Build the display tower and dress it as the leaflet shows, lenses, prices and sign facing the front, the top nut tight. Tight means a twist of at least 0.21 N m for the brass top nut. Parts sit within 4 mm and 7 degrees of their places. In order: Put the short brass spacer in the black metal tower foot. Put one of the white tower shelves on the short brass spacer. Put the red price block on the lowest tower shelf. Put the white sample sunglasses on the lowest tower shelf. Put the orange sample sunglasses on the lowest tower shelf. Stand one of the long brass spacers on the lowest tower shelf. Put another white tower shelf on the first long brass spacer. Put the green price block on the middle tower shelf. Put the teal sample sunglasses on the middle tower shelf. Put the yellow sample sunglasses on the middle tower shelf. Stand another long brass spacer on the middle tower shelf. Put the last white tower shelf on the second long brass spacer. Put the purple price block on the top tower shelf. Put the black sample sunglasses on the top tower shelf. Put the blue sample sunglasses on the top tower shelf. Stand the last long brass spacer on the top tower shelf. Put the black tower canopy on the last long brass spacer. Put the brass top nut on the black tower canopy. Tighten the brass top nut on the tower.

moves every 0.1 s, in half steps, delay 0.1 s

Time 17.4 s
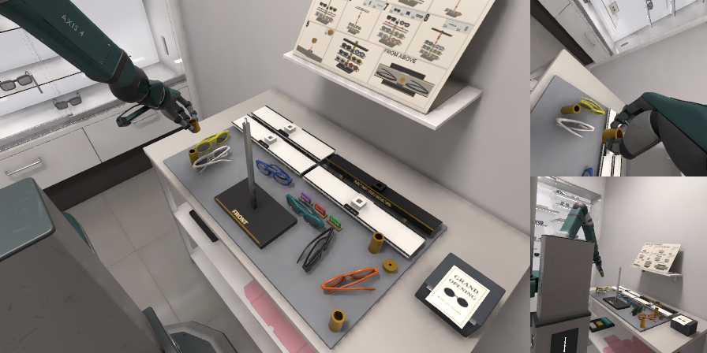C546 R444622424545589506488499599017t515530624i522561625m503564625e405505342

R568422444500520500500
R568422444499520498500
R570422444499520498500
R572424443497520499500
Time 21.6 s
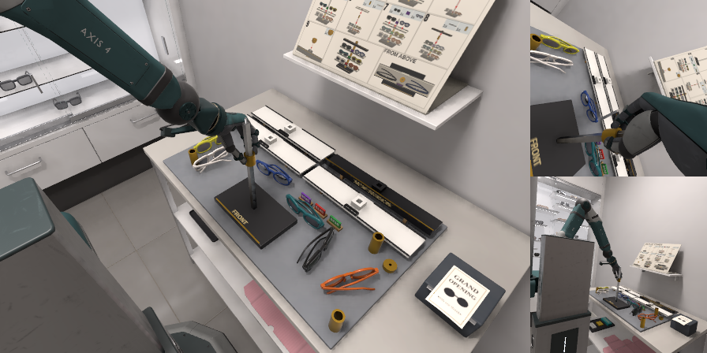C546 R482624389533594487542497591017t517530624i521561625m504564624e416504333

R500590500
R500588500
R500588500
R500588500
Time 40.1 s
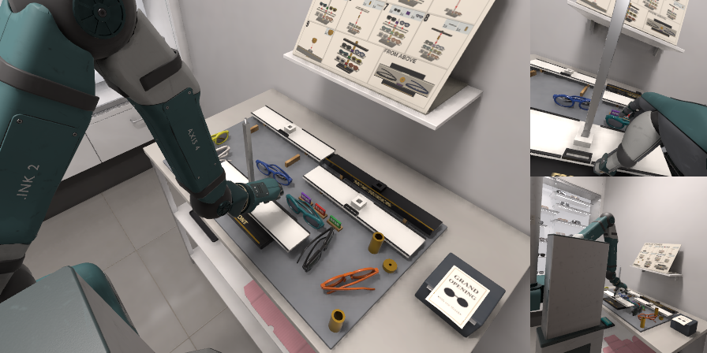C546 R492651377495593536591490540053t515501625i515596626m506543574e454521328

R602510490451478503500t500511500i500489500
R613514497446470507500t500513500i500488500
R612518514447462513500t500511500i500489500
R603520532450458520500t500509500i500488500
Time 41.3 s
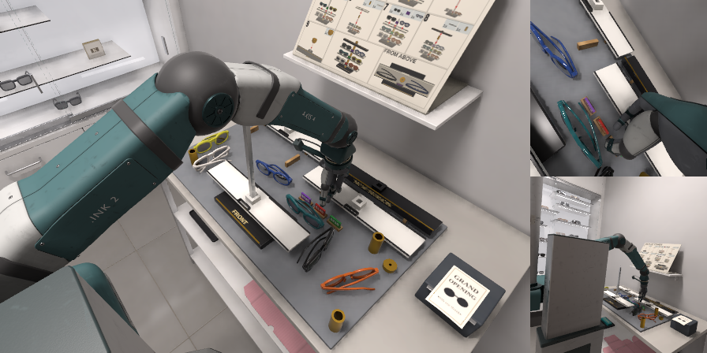C546 R532659384477589461554545571007t515530624i516562625m506543574e475550335

Rt501509497i501491497m500500497
Rt500499500i500502500m500500501
R500502500
R498514501
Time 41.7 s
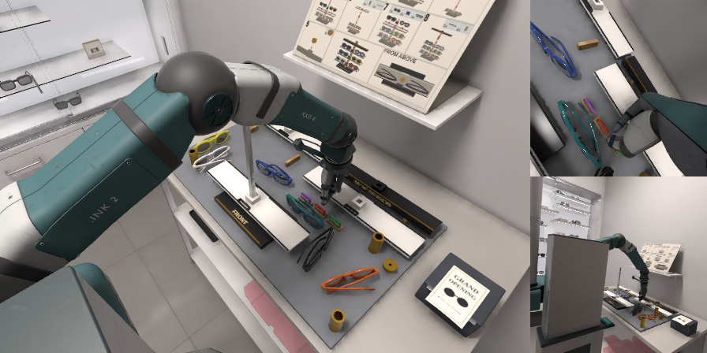C546 R532659384477589461554545571001t516534623i516558624m506543573e475550335

R497528499500498500500i499503501
R497536499
R500536500500500500500
R500530500
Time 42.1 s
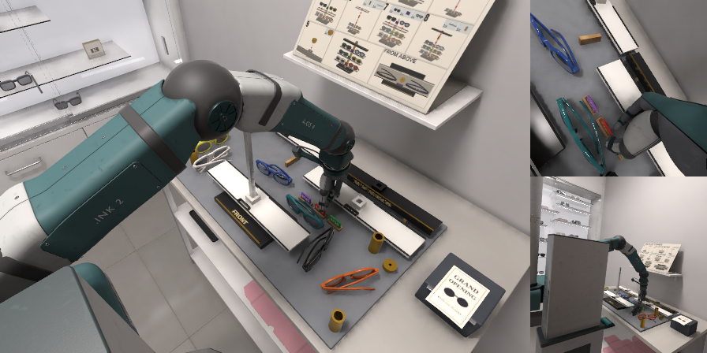C546 R532665384477589461553545571008t515530624i515563625m506544575e476552336

R500522500
R500512500
R500504500
hold
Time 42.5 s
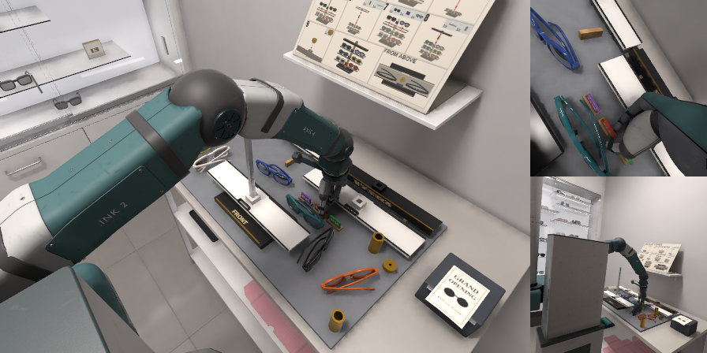C546 R532669384477589461554545571008t515530624i515563625m506543574e477556337

Rt500504500i500495500
hold
Ri501495500
Rt500503500i501494500
Rt500503500i501495500
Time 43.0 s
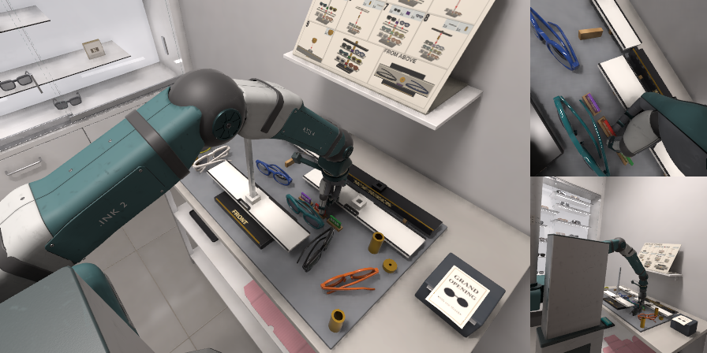C546 R532669384478589461554545571002t515533624i516559626m506543574e477556337

Rt500503501i500500499
Rt500504500i500501499
Rt500505500
Rt500506500
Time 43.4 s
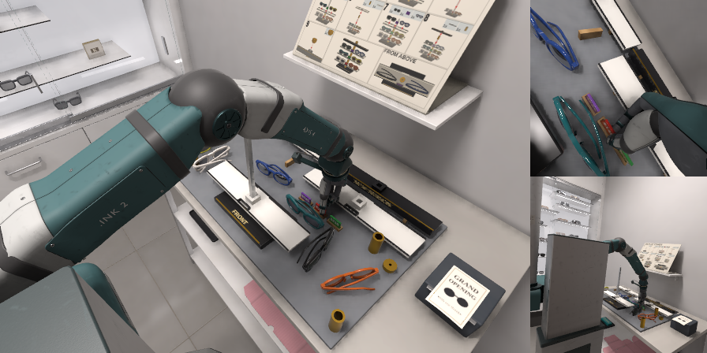C546 R532669384478589461554545571000t515536625i516557625m506543574e477556337

Rt500501500i500499500
Rt500504498i500495498m500500499
Rt500505498i501493498m500500497
Rt500507498i501492498
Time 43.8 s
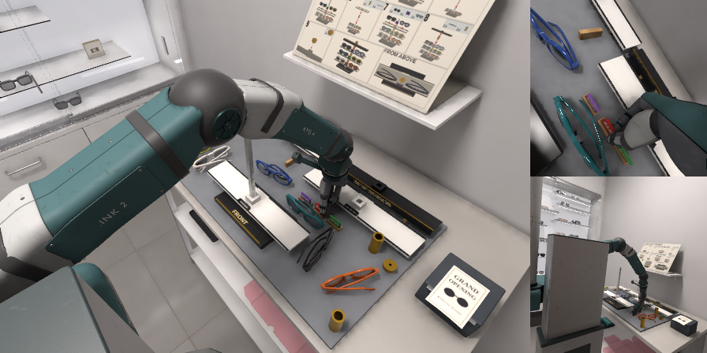C546 R532669384478589461554545571000t515539625i516558625m506543574e477556337

Ri501494499m500500497
Ri501494498m500500497
Rm500500497
Rm500500497
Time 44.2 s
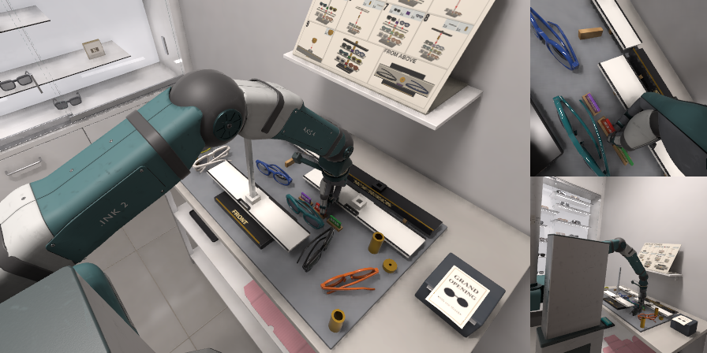C546 R532669384477589461554545571000t515539625i516556625m506543570e477556337

R497498499
R497482499m500500497
R497466499
R492456494502502499500
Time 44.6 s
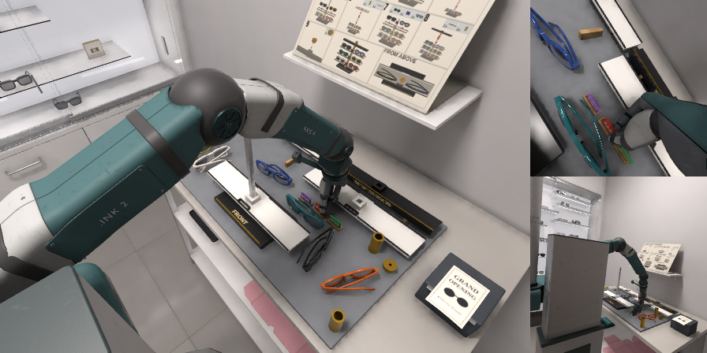C546 R532668384477589461554545571000t516540625i516557625m506544567e476555336

R486456490503504497500m500501498
R476458483506506494500
R462458474510510493500
R444456463513514489500
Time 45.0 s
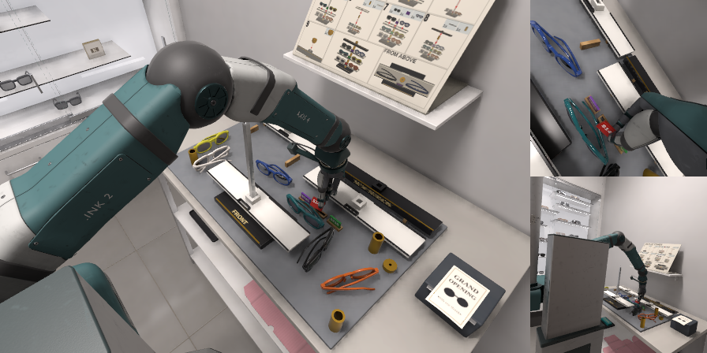C546 R529659382478591464557542571000t515540624i516556625m506544565e473544334

R428456454519518488500
R411464453523520486500
R400474457525518488500
R398486464524516490500
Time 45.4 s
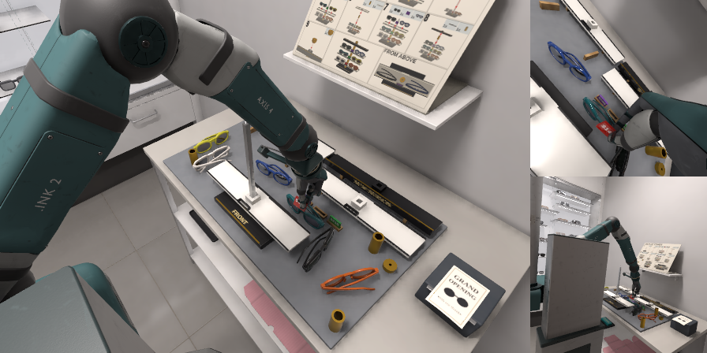C546 R514650374484597480569526568000t515540624i516556625m506545564e461524325

R404496470523514493500
R427500482518510496500
R451500491512506498500
R474500498
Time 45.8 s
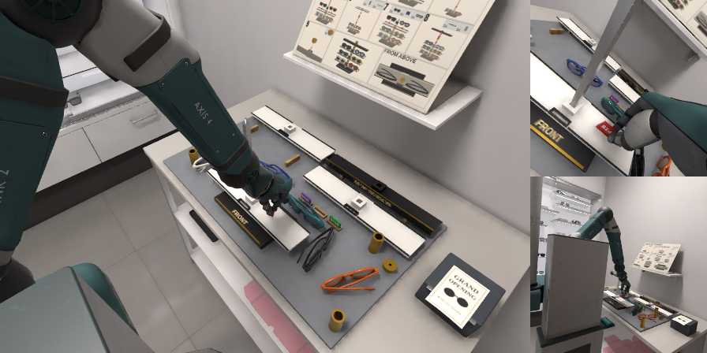C546 R495648368490599498577509563000t515540624i516556625m506545564e451515320

R492502501501502502500
hold
R500500500
R496500501
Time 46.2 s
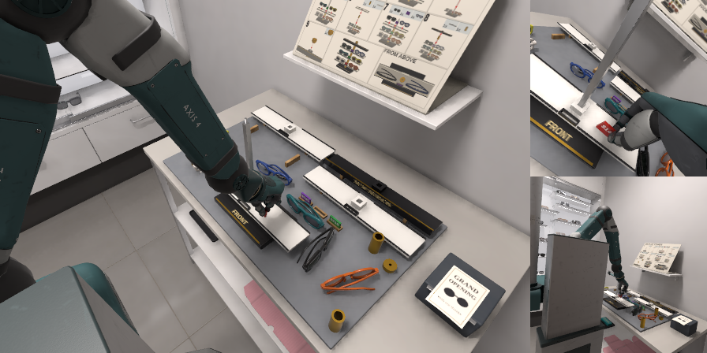C546 R492648368490599501578508562000t515540624i516556625m506545564e450514320

R487502513503500501500t502506498
R474506525505500503500
R460512540509500503500
R454514546512500505500
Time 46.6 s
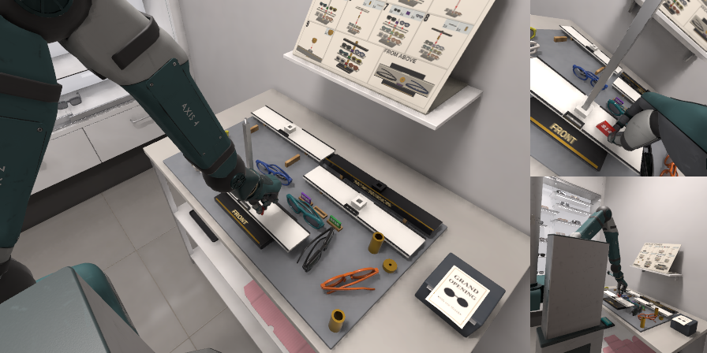C546 R489648370489599502578508562000t515540624i516556625m506545564e449514322

R460510540510502505500
R473508528
R484506516503500503500
R492502509503500501500
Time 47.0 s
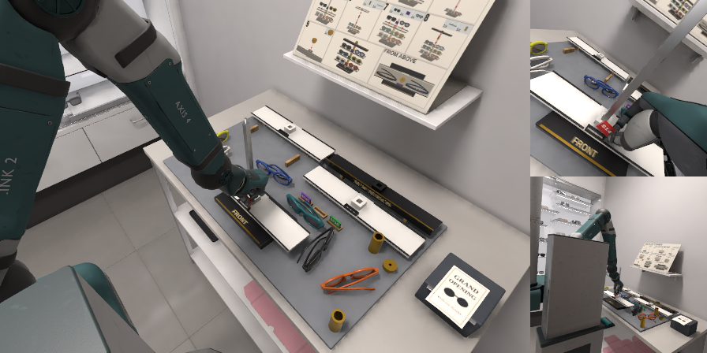C546 R482651379486599509578506562000t515540624i516556625m506545564e448516327

R497500503
hold
hold
hold
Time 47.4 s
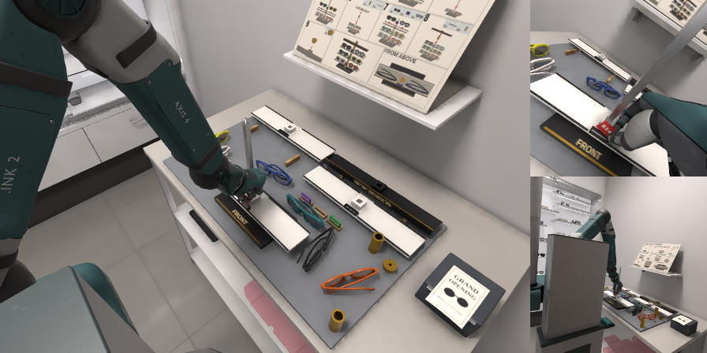C546 R481651380485598510578506562000t515540624i516556625m506545564e447517328

R498502501499498498500
R498504501501496496500
R498506501
R497508499
R499508498
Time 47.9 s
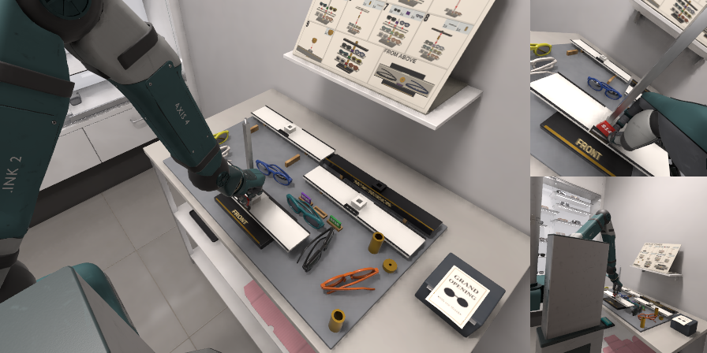C546 R480652380487599510577504563000t515540624i516556625m506545564e448517328

R500506500
R500506500500500500500
R500506500
R502504499
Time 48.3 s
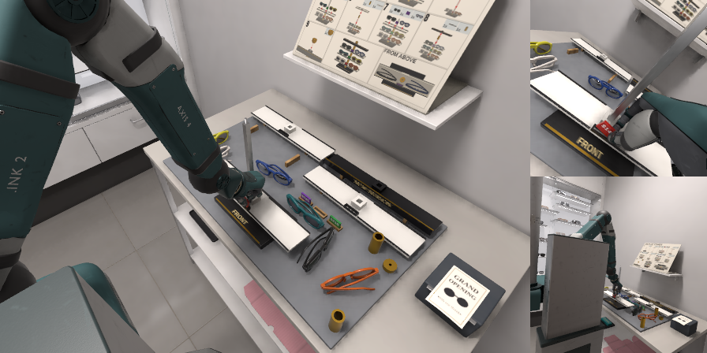C546 R480654380487599510577504563000t515540624i516556625m506545564e448518329

R502504499
R500506500
R500508500
hold
